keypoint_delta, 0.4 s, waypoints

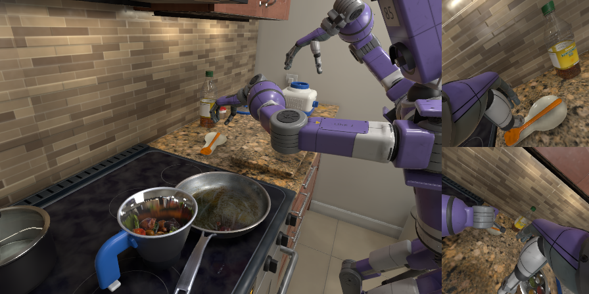R 297 132 962, 0 100 0, -82 0 57, 96, tips 15 -12 123, 21 106 124, 4 106 125, -13 107 122. L 19 353 1003, -20 96 19, 89 26 -37, 23, tips 15 -28 124, 21 -65 126, 4 -65 125, -13 -66 122. Camera 1389, 2 43 90, 100 -4 0

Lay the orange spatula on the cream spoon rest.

R500500500 L508477490505502498497500501t500501500i500500499m500500500r500500500
